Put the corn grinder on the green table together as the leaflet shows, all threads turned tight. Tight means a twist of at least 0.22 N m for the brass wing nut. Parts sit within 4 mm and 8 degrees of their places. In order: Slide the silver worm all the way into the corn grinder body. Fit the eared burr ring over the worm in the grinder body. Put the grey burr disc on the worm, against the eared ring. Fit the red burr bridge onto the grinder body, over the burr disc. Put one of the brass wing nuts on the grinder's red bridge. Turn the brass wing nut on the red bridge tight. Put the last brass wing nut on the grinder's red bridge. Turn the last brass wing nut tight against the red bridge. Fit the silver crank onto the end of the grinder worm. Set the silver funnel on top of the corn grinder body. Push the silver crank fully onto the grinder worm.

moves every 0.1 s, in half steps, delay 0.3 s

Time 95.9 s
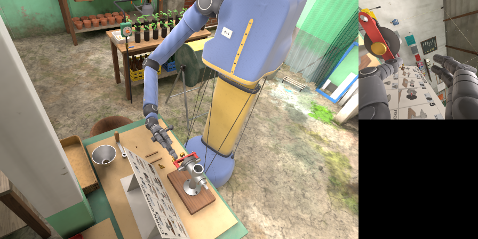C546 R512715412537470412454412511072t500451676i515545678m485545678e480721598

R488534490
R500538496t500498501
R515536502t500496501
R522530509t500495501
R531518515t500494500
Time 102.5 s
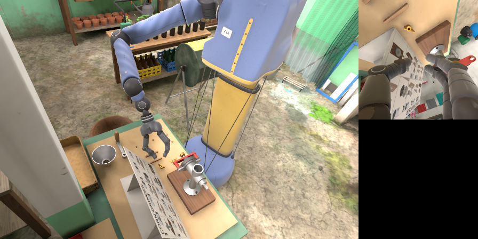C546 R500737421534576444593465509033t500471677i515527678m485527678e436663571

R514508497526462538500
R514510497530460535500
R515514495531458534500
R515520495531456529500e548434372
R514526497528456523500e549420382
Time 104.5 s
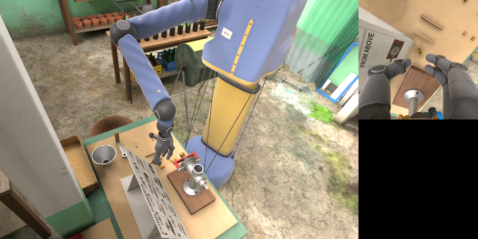C546 R505749420500600500559500580033t500471677i515527678m485527678e453621506

R502524504500486500500t500507498i500496499m500495499
R500542504500478500500t500502500i500499500m500498500
R497550505500476500500t500507498i500495499m500495499
R498552506500480500500t500499501i500499501m500499501
R500546504499488502500t500502500i500498500m500497500
R502538504499494502500t500497501i500500501m500501500
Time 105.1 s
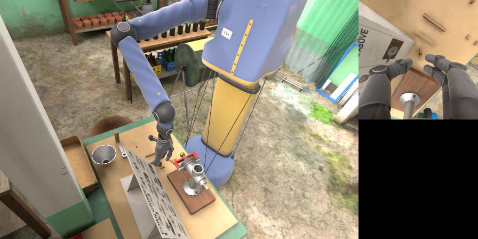C546 R504754421500600500552500586027t500476676i515525677m485524678e454624506

R503530502
R502520501m500501500
R503512499
hold
hold
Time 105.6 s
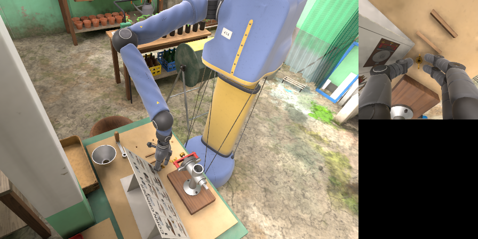C546 R504766422500600500542500591025t500476676i515523678m485523678e456630505

hold
Rt500505500i500495500m500495500
hold
Ri500495500
R502498501t500505500i500495500m500495500
Ri500495500m500495500
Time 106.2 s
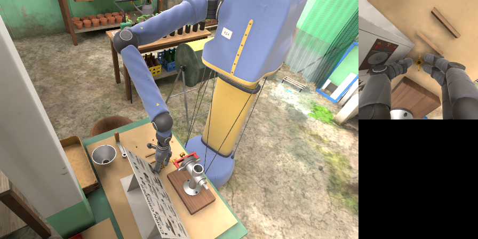C546 R504767422500600500542500591025t500476676i515523678m485523678e456631505

Rt500505500i500495500m500495500
Rt500505500i500495500m500495500
Rt500500501i500495500m500495500
Rt500502499i500498499m500499499
Rt500505497i500496498m500497498
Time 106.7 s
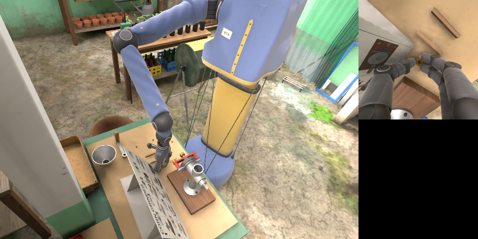C546 R504767422500600500542500591010t500483677i515515678m485515678e456631505

Rt500509496i500495497m500495497
Rt500508497
hold
hold
hold
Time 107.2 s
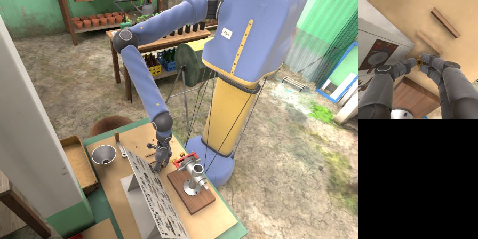C546 R504767422500600500543500591007t500484676i515514678m485514678e456631505

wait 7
R502498501
hold
hold
R502498501
hold
R502496501
R502484501
R503466499498500499500
R506440502490504494500
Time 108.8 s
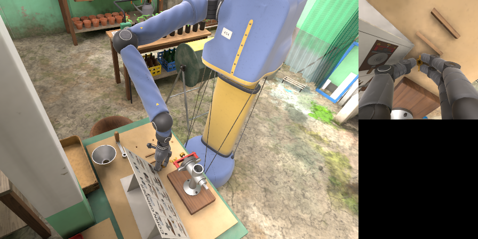C546 R504767422500600500542500591007t500484676i515514678m485514678e456631506

R512426508481506488500
R520434513472510480500
R533452516466512476500e433518616
R536470518463514472500e439538625
R540478516463512472500e447550628
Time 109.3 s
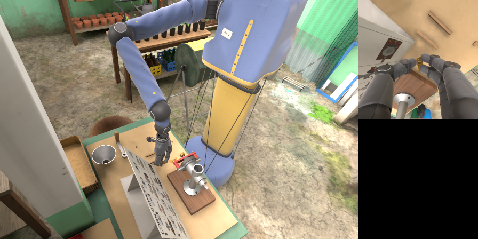C546 R505755422505599491545506589007t500484676i515514678m485514678e449627513

R540488516464512470500e457566631
R541486514463512469500e466576635
R534488514464512467500e476574631
R531490515462512466500e487580629
R527490513463512465500e494578624
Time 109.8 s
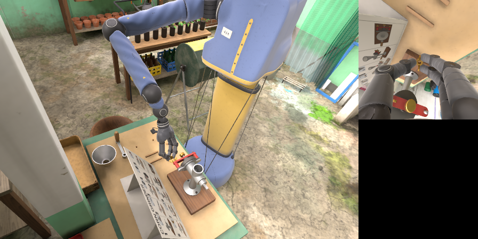C546 R514748426524588459559520578007t500484676i515514678m485514678e436635543

R526488512465512466500
R524486511465510466500
R527484513463510465500
R527478517463508465500
R531472522464506463500
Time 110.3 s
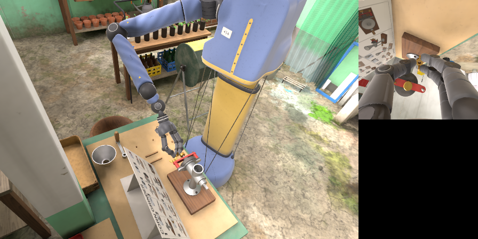C546 R521744428540562433573523564007t500484676i515514678m485514678e433653572

R531462522464506463500
R537460521466504464500e532562551
R538464503468502468500e533560523
R538476484473502471500e537566498
R534488472479502477500e535562482
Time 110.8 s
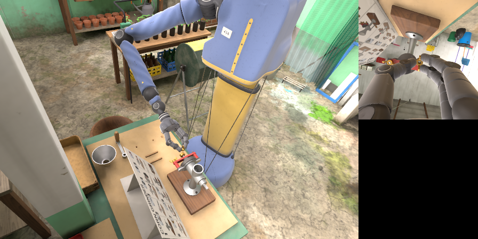C546 R529736432549525416583516553007t500484676i515514678m485514678e438671593

R528494471485500483500
R517496480
hold
R503498502498502499500
hold
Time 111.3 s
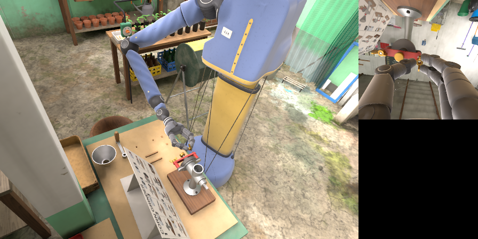C546 R536730428551499414586509551007t500484676i515514678m485514678e446685592

hold
hold
hold
R503500499
R503500499
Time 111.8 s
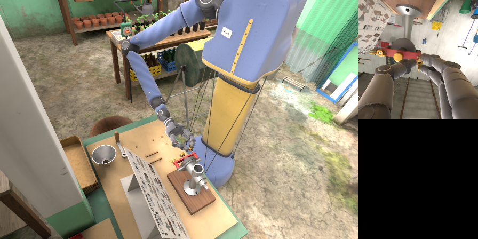C546 R537730428550498414586508550007t500484676i515514678m485514678e447687592

hold
hold
R508496491501502506500
R511494483502506508500
R513494483
R511498486501502503500
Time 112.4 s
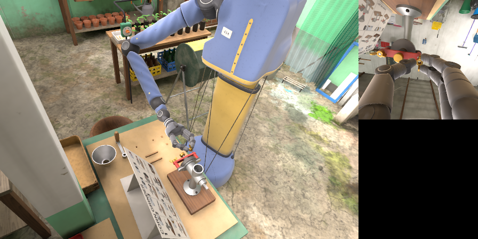C546 R537731427550498414586508550007t500484676i515514678m485514678e447687591

R508498491
hold
hold
hold
hold
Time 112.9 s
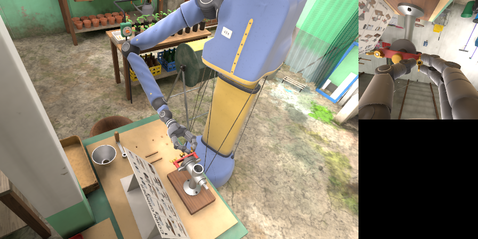C546 R538730424548501412587511548007t500484676i515514678m485514677e448688588

hold
R502498501
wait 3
R504498498
R506498494
R506498494
R505498496503500495500
R505498496520502465500
R505500496539502435500e510516514
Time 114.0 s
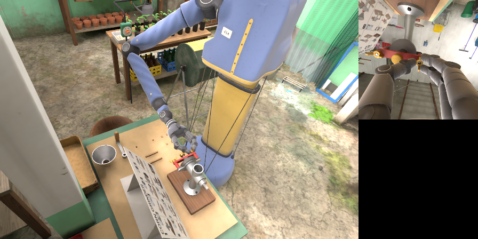C546 R539730423548501412587511548007t500484676i515514678m485514677e448688588

R507500497550500418500
R505498496551500412500
R505498496552500410500e514518516
R507498497551500412500
R507498497553500413500
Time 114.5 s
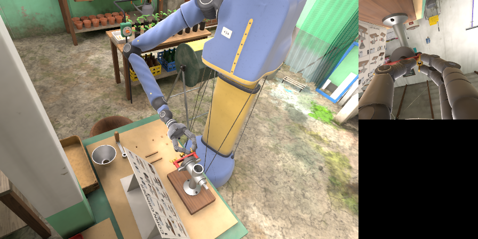C546 R539731423548502412580458543007t500484676i515513677m485514677e450691590

R505498496554500411500e516520515
R505496496552502410500
R505496496553502408500e517522513
R505496496549500420500
R505496496528500452500
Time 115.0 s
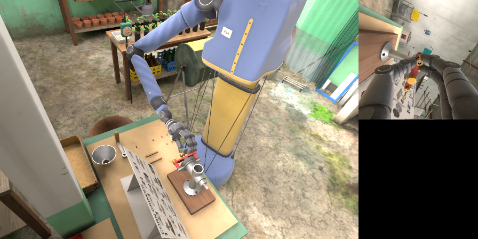C546 R539731423550504414520402508007t500484676i515513677m485514677e454696594

hold
hold
R502496497i500496499m500495499
R501498498t500503499i500498500m500498500
Rt500499500i500501500m500501500
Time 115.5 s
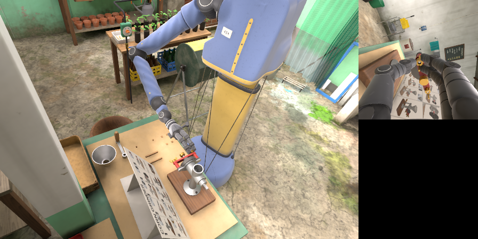C546 R539731423551503414475405481007t500484676i515513677m485514678e458700597

R501496498t500498500i500502500m500502500
Rt500497500i500503500m500503500
R500496504t500496500i500504500m500504500
R492498521t500490500i500511500m500509500
R483496534498500499500t500483500i500518500m500517500
R477482533492502495500t500477500i500524500m500523500
R479468522485506490500t500480500i500521500m500521500
R482458510477510488500
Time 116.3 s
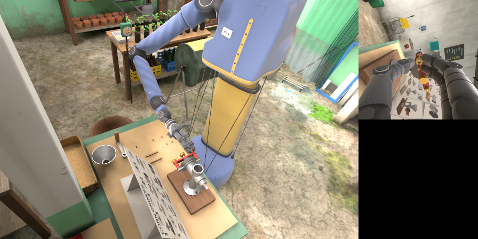C546 R538731425551503414474405481019t500478676i515519678m485519678e457700599

R483450501472512485500e529530518
R483446496470512483500
R483450496473510483500
R489468498481508488500
R500486500
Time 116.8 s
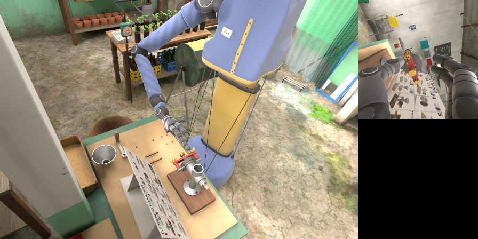C546 R532722430546486412466406497069t500453677i515545678m485544678e461702607

hold
hold
hold
R509496489
R516494479
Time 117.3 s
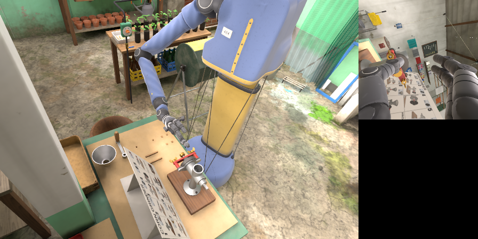C546 R529715430539471413459410511070t500453677i515545678m485545678e466708608

R515496472
R510502473
R500510478
R491518487
R493526493
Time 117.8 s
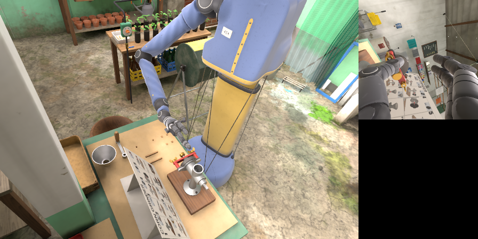C546 R531715426539471413459410511070t500453677i515545678m485545678e467709604

R499534497
R511534502
R521532508e509508501
R528522515t500497500
R533510519
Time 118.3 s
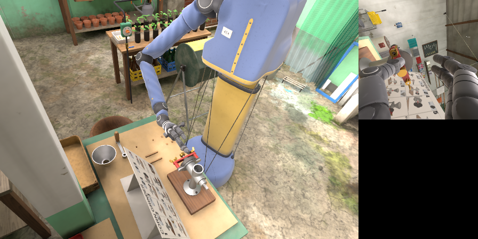C546 R529720423539471413459410511068t500455676i515545678m485545678e469711601

R535496520t500497500
R533486519
R528474515
R521466508
R508460503t500502500
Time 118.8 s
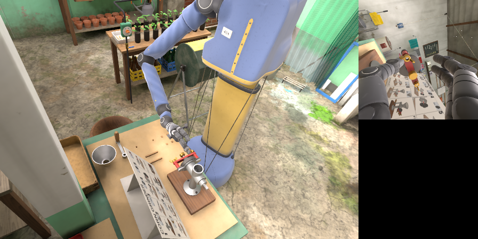C546 R535725426539471413459410511070t500452676i515545678m485545678e471714603

R498460496
R486466489t500504500
R479474484
R471486482t500505500e484486488
R470498481
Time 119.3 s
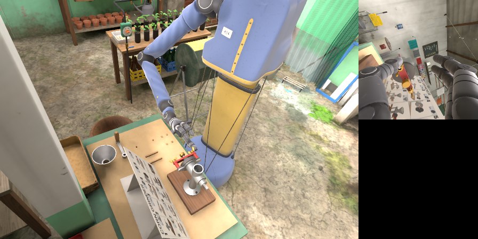C546 R539717428539471412459410511073t500450677i515545678m485545678e470712605

R473512483t500503500
R479524484
R488532490
R498534496t500498500
R511534502t500496500
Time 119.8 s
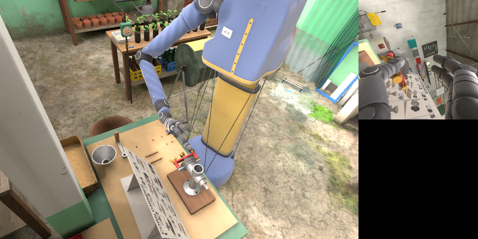C546 R531715424539471413458410511067t500455676i515545678m485545678e467710602

R521532508
R531522515t500495500
R535510520t500495501
R535496520t500496501e501502510
R533484519
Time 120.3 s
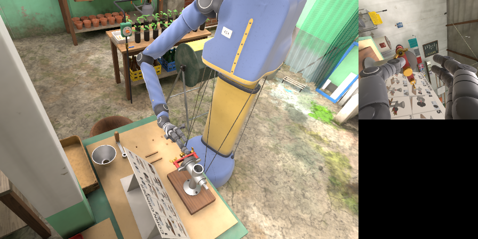C546 R531724423539471413459410511067t500456676i515545678m485545678e470713601

R527472513
R519464507
R508462503
R496462495t500503499
R486466489
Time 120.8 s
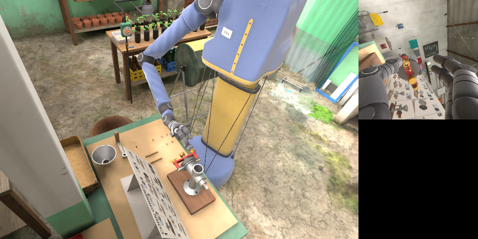C546 R538723427539471412459410511073t500450677i515545678m485545678e471714604

R479472484t500505499
R471486482
R470500481t500504500
R473514483t500503500e493494488
R478524486
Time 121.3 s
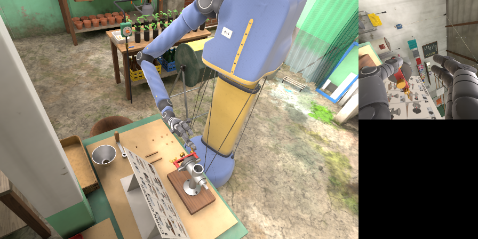C546 R536715426539471413459410511072t500451677i515545678m485545678e469711603

R488532490
R500536496t500498500
R512534503t500497500
R521530508t500496500
R530522517t500495500
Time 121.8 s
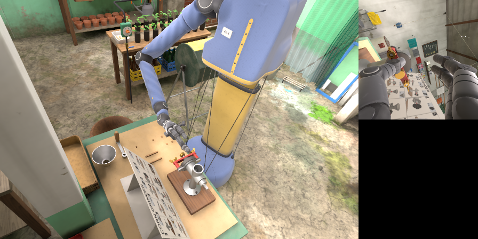C546 R529718422539471413458410511066t500457676i515545678m485545678e468711601

R535510520t500495501
R537496521t500496501
R534484517t500497501
R527472513e494492506
R518464509
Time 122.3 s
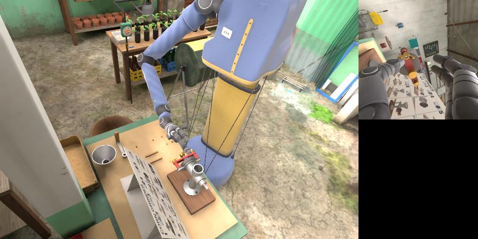C546 R534725425539471413459410511069t500454676i515545678m485545678e471714602

R504460500t500502500
R496462495
R484466488t500504499
R476474485
R471488482t500505499
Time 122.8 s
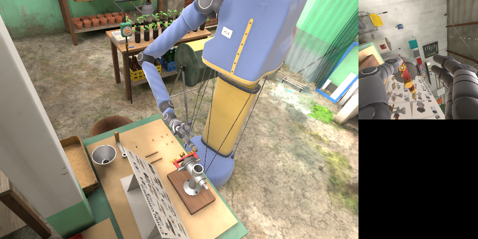C546 R539719428539472412459410511074t500449677i515545678m485545678e470713604

R471502482
R476514482t500503500
R479524484
R489532491
R499536497t500498500e506506494
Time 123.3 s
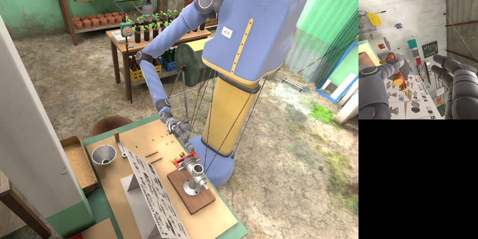C546 R533714424539471413458410511069t500454676i515545678m485545678e468710602

R512536503t500496500
R521530508t500495501
R531520515t500495501
R537508521t500495501
R537494521
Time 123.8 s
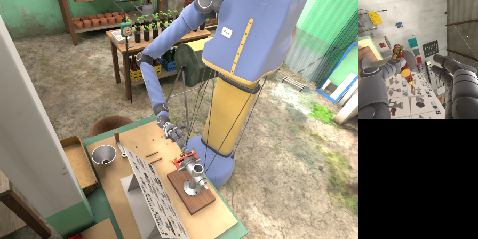C546 R530723422539471413459410511066t500457676i515545678m485545678e469712600

R533482519
R526472512
R519464507
R506462502t500502499
R493462496t500503499e482484495
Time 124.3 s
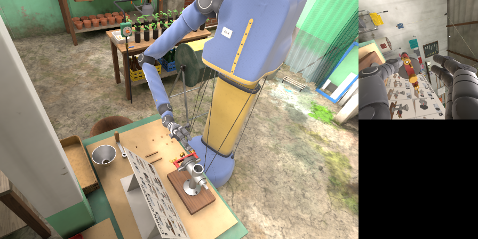C546 R538724426539471413459410511072t500450677i515545678m485545678e472714603

R484468488t500504499
R479476484t500505499
R486488489t500505500
R496494495t500505500
hold
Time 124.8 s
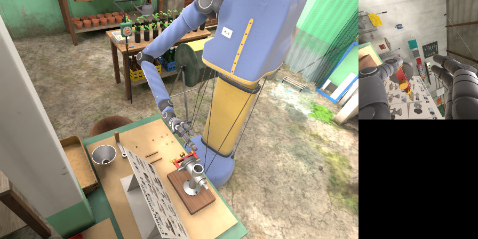C546 R538716426539471413459410511073t500450676i515545678m485545678e469711603

hold
R497502498
R492504495502500497500
R483508489513500475500
R479512484526500455500t500500501
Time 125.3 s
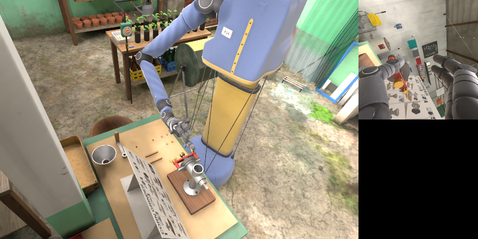C546 R536714425539471413458410511069t500454676i515545678m485545678e468711602

R476518485533500448500t500499500e524520515
R476520485532502449500t500497500e519514515
R480524487529502450500t500496500e519514512
R483528489530502453500t500496501
R486534491531502451500t500496501
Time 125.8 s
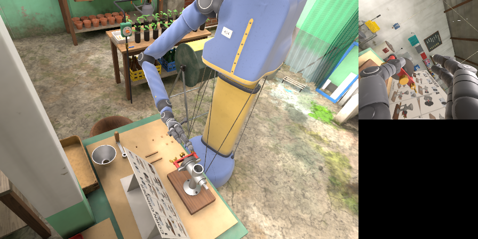C546 R531717422533475409436424498066t500456677i515545678m485545678e472714604

R490536494530502453500t500494501
R494540494530502453500
R498540496530500457500t500493500e508506510
R503530499519500474500t500492500e501500506
Rt500491500
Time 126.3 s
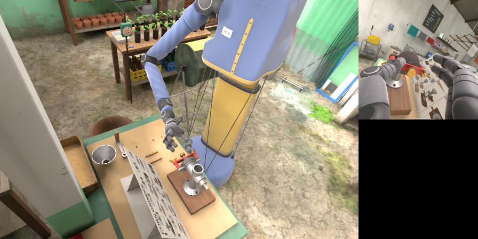C546 R526723419523487404409463483066t500457677i515545678m485545678e477718606

R508516503t500490500
hold
R508514503501500506500t500489500
Rt500499500i500495500m500496500
R506506502t500502500i500498500m500498500
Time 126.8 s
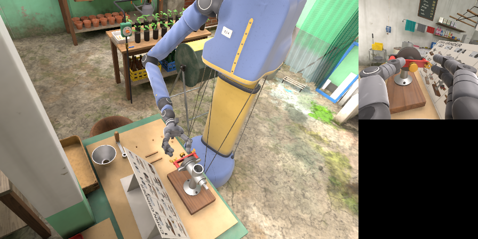C546 R525726418521495402403488480067t500456676i515545678m485545678e478718607

R502498504t500509499i500494500m500493500
R490492520t500515497i500489498m500489498
R479490537501500510500m500489498
R472492544506500528500t500494501i500501500m500502500
R470496543512498545500i500506502
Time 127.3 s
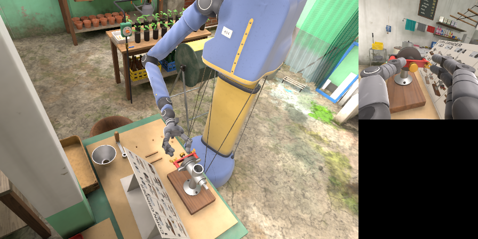C546 R524726419521496402403487479058t500460676i515541678m485541678e478718607

R471498534515496555500e431430520
R475502524516494560500t500496501m500503501e429428507
R475502517520490562500e433428498
R476504516521486561500e439430492
R475502513520482558500e440428483
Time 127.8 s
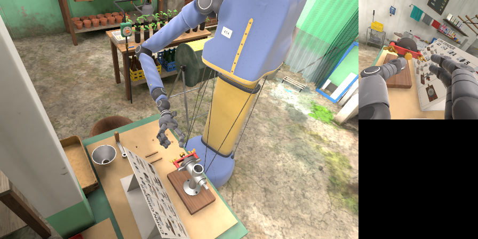C546 R517726429522511403412458476059t500458676i515540678m485540678e467707616

R475504510521480556500
R474502507522478554500
R477504507523476553500
R478504505522472552500
R477504502523468550500
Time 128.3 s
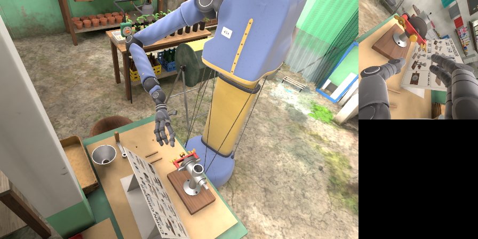C546 R509728433521539411449426456060t500458677i515540678m485541678e451690612

R476504501524468548500e457430433
R476504501525466547500
R473504504526462545500
R471506505524458544500
R466506505525456542500
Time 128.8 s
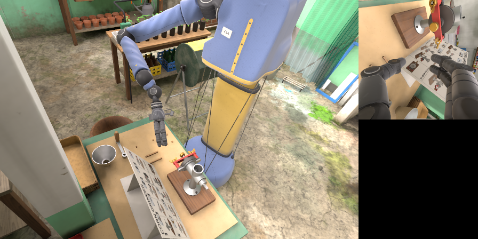C546 R502730434519564426499424434060t500458677i515540678m485541678e440674599

R465508506525456539500
R460508508524454537500
R451510509524450537500e486440432
R442512513525448535500
R430514517525448532500
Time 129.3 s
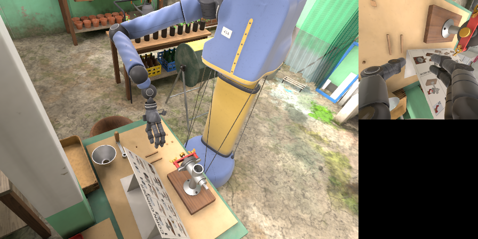C546 R493733436515584447551448432060t500458677i515540678m485541678e434659581

R414516519526448531500
R408516515527448529500
R402514504527446524500
R406516495528446520500e507448422
R428526490528452515500e512438410
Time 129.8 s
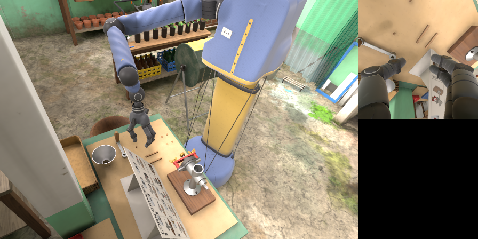C546 R473738441508596472589480458060t500458677i515540678m485541678e431645568

R456532487526458512500e518436405
R480532490518470509500e518446419
R493524493513480506500e517458435
R499512497507490504500e512482463
R503502499502496501500e505494484
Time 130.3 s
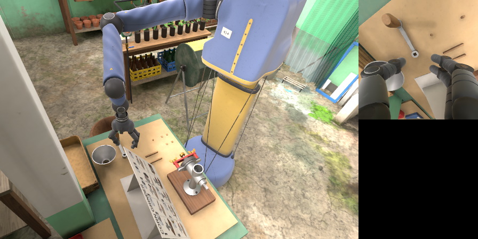C546 R453745441502600496600498499060t500458677i515540678m485541678e433631548

Re501500498
hold
R502502497t500505500i500495500m500495500
R500530493
R496554491t500505500i500495500m500495500
